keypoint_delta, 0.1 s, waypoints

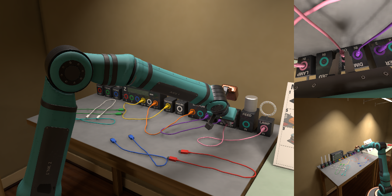R 338 516 1095, 42 71 56, -80 0 60, 10. Camera 561, -1 34 94, 100 3 0

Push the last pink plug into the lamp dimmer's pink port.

R499501501494500504510500492
